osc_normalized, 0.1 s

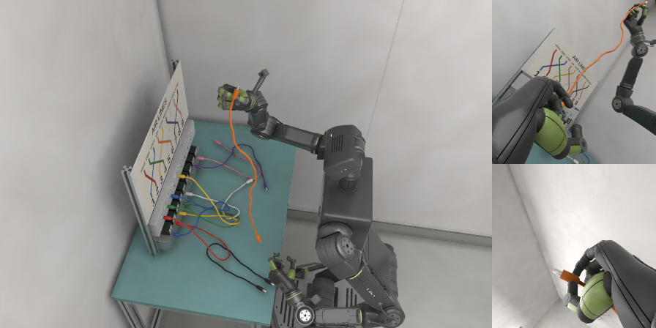R 400 23 828, -27 81 52, 92 5 40, 1, tips 19 35 106, 18 57 108, 7 44 63, -10 43 56, -22 42 51. L 210 182 249, 8 -99 9, -87 -11 -49, 17, tips 17 -25 106, 17 -69 108, 6 -44 75, -10 -40 66, -21 -39 59. Base. Camera 174 1014 1746, 12 -63 -77, -98 -17 -2

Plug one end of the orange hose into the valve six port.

[-0.003, 0.001, 0.004, 0.000, 0.000, 0.000, 1.00, 0.000, 0.000, 0.000, 0.000, 0.000, 0.000, 0.000, 0.000, 0.000, 0.000, 0.000, 0.000, 0.000, 0.000, 0.000, 0.000, 0.000, 0.000, 0.000, 0.000, 0.000, 0.65, 0.000, 0.000, 0.000, 0.000, 0.000, 0.000, 0.000, 0.000, 0.000, 0.000, 0.000, 0.000, 0.000, 0.000, 0.000, 0.000, 0.000, 0.000]
